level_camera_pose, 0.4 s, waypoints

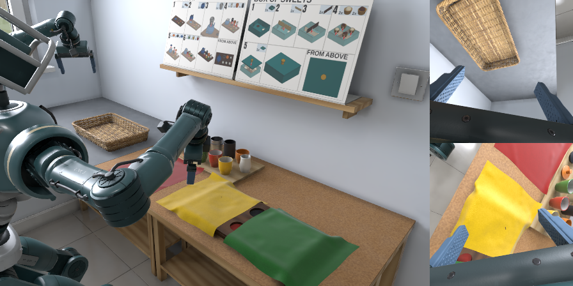R -64 444 875, -11 88 47, -1 -47 88, 110. L -549 274 1364, -7 91 42, -98 1 -19, 110. Base. Camera 631, 0 40 92, 100 -1 0
R484611469489588547499453588110 L363569591493591542402501481110 B500500500

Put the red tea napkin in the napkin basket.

R467619502463575555527452584110
